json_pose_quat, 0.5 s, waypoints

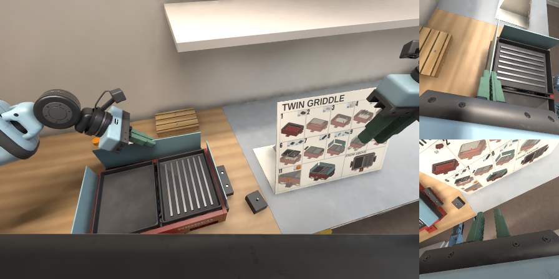R 359 -327 293, 1 0 -100, 0 -100 0, 21. L 445 172 168, 17 -65 -74, -96 -26 1, 2. Base. Head 0 50. Camera 138 0 547, 64 0 -77, 0 -100 0
{"right": {"position": [0.359, -0.327, 0.293], "rotation": [0.001, -1.000, 0.000, -0.004], "gripper": 0.021}, "left": {"position": [0.445, 0.172, 0.168], "rotation": [0.222, 0.742, -0.564, 0.286], "gripper": 0.002}, "base": [0.000, 0.000, 0.000], "head": [0.001, 0.876]}

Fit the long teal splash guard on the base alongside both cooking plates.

{"right": {"position": [0.358, -0.327, 0.293]}, "left": {"position": [0.445, 0.177, 0.159], "rotation": [0.233, 0.736, -0.559, 0.303], "gripper": 0.000}, "head": [-0.001, 0.876]}
